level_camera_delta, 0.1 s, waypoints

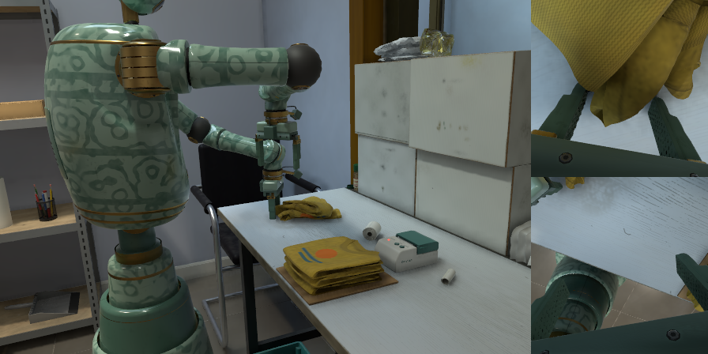R 23 254 1214, 0 100 1, 83 1 -55, 110. L 7 465 1400, 0 100 0, -24 0 -97, 63. Base. Camera 1228, -1 24 97, 100 6 0

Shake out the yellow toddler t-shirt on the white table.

R501500501 L500500500500500500477 B500500500
